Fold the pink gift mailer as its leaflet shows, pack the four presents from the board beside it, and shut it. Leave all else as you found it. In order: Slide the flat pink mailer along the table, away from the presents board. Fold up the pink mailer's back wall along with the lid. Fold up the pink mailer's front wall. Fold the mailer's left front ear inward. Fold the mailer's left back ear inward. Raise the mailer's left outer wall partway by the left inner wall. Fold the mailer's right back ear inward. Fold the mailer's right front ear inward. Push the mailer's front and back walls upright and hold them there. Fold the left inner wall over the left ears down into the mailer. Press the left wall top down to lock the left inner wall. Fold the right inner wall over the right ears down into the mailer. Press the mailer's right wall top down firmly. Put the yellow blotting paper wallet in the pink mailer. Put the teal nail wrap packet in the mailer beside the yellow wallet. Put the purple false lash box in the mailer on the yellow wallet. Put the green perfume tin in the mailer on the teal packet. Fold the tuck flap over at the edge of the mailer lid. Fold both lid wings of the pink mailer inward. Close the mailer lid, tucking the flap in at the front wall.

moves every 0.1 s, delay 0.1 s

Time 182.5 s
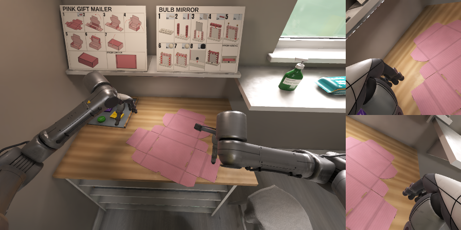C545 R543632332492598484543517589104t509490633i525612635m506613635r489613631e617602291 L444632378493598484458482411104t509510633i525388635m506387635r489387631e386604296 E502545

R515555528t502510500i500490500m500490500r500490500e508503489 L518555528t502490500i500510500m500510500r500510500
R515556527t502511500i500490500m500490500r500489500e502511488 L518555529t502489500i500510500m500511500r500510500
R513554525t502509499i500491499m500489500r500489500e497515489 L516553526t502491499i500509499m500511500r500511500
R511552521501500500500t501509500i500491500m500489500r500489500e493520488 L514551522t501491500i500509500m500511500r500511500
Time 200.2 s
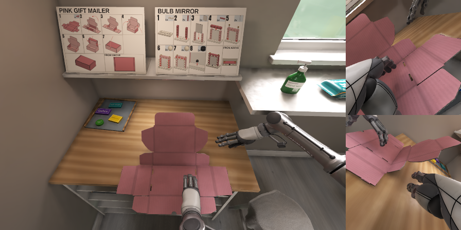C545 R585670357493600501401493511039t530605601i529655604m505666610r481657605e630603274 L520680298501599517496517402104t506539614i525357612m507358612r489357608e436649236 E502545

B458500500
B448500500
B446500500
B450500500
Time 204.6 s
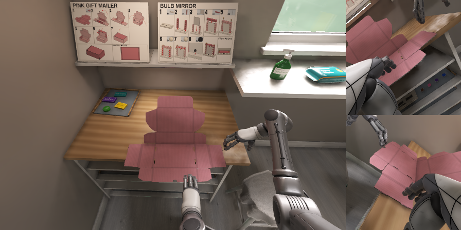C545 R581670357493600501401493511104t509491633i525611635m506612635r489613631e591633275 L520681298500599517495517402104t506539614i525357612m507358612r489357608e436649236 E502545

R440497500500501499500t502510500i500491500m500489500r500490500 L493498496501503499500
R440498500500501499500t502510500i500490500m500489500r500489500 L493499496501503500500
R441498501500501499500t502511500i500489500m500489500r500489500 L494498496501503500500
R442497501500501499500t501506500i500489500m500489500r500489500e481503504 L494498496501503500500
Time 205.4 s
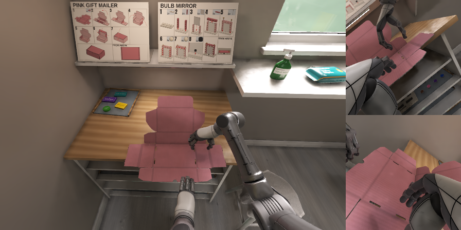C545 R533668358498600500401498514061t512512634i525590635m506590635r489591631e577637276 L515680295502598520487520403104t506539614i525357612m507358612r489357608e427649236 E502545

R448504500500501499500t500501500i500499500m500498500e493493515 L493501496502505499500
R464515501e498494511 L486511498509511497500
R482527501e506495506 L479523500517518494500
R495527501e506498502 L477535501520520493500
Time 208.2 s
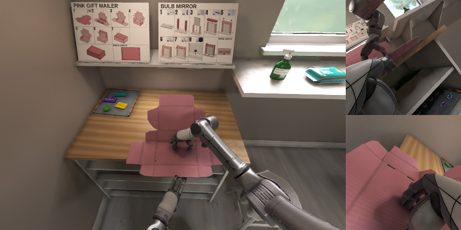C545 R513679364500600501402500518055t513515634i525586635m507586635r489587631e576633284 L506702311525582552464557426104t506539614i525357612m507360614r489357608e408644243 E502545

L500467507m499496497e493498498
Rm500503501 L501470515m499496497e496498506
L501475522m499496497r500496497e498499511
L500482527e501499515
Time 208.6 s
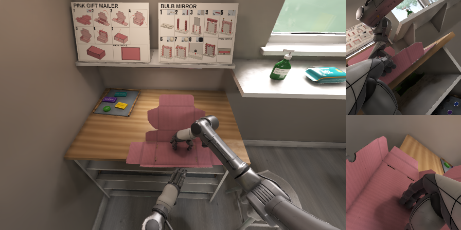C545 R513679364499600501402499518055t513515634i525586636m507587635r489587631e576633285 L507689316525582551464557426104t506539614i525357612m507358613r489361611e405643242 E502545

Ri500503500 L500488530r499492495e503499519
Rt499496501 L500496533m500501501r498490494e505499522
L500505533r497490493e507499522
L500511528e508500520
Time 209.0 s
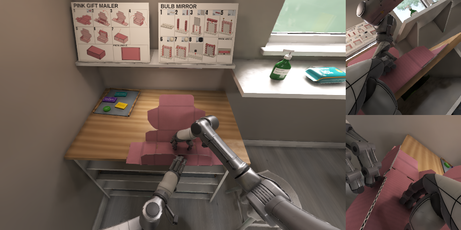C545 R513678364499600501402499518055t513515634i525586636m506587635r489587631e576633285 L507686328526582552464558427104t506539614i525357612m506356611r491357609e406642250 E502545

L500511520m501501501r496495497e507500515
L500502502r499501501
L500492484m499499501r501504503
Ri501503500 L500491473
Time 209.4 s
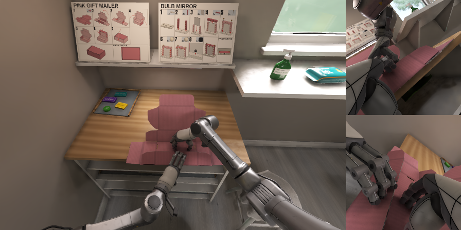C545 R513678364500600501402500518055t513515634i525586635m506587635r489587631e576633285 L507687333526581553465559427104t506539614i525357612m508358612r487353605e408642254 E502545

L500494470r501503502
Rt499496500 L500501472r501504503e496501484
L499505474r501506504e496500486
Ri500501500m500503500 L493505472495498499500r501507506e492498481
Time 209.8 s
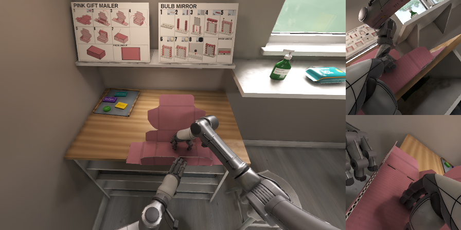C545 R513678364500600501402500518056t513515634i525588635m506587635r489587631e576633285 L507684322526581553465559427104t506539614i525357612m506357613r488351604e405642246 E502545

L484501472489497498500r501509507
Rt499496499 L469493481480493494500r499510508
L456483493473490491500r499500500e464483491
R503508498t500499499i499500500 L451479499470489490500e456476506
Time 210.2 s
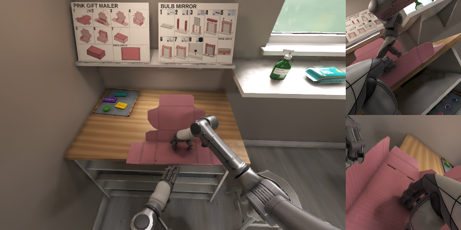C545 R513679364500600501402500518057t513515634i525588635m506588635r489587631e576632285 L497683312528588538474545414104t506539614i525357612m506357613r489360611e399640238 E502545

Rt500505500i499497500m500499500 L450479500470489490500r500497498e453469515
Rt501511500i499494500m500497500 L449479500470489490500r500498499e451463518
Rt501513500i499493500 L452481500472490490500m500500499e453459519
Rt501512500 L470488500482493494500e470472513
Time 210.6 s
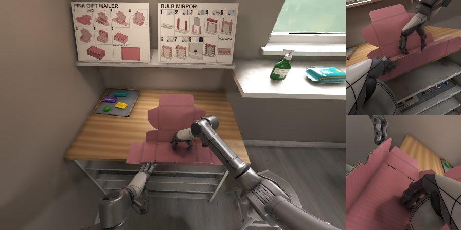C545 R513679364500600501402499518056t513515634i525588635m506587635r489587631e576632285 L477674311539592503492507401104t506539614i525357612m506357613r489357609e380628242 E502545

Rt500510499 L489494501e490488507
Rt500506500i500495500 L499499500498499501500e499498503
Rt500504500i500496500 Le500500501
Rt500502500i500497500m500501500
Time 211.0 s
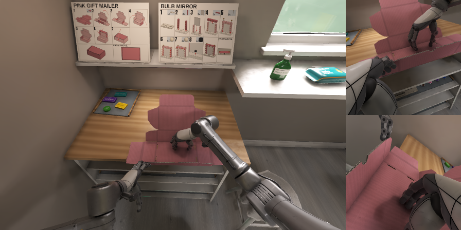C545 R513679364500600500402500518052t513518634i525587635m506585635r489587631e576633285 L472672310543590494497495400104t506539614i524357612m507357612r489357609e372620245 E502545

Rt500501500
Rt499500500i500498500
L501500501m500500501
hold
Rt500499500i500499500
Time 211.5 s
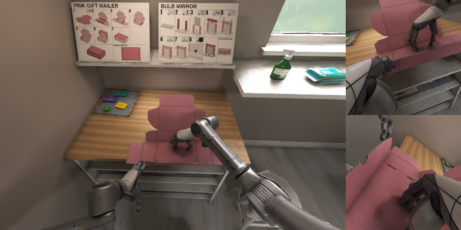C545 R513679364500600500402500518053t513517634i525587635m506586635r489587631e576633285 L472672310542590494497495400104t506539614i524357612m507357612r489357609e373621245 E502545

L501500500
Lm500499500
hold
Lt501490509i503505506m499504507r497504506
Lt502480514r499505507
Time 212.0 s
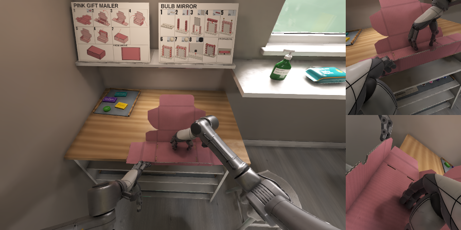C545 R513679364500600501402500518053t513517633i525587635m506585635r489587631e576633285 L472672310542590494497495400104t506539615i525357612m507357613r489357609e373621245 E502545

Lt502483513i504510508m500504507r499514508
Lt502481511i504513508m501505507r500515508
Lt504469510i504513507m501512506r500515507
Lt505465508i502511506m501514506r500512506
